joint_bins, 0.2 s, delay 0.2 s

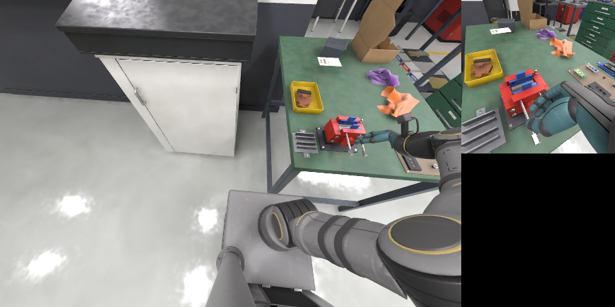R joints -15 -19 -68 119 16 47 3, 335 -241 135, 29 54 -79, 61 -74 -28, 11, tips 12 27 104, 20 51 106, 5 51 105. Torso joints 429. Base. Camera 4 164 564, 48 5 -87, 10 -100 0

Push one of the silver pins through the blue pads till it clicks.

158 127 159 140 111 130 181 35 128 128 128 128 128 128 128 128 128 128 128 128 128
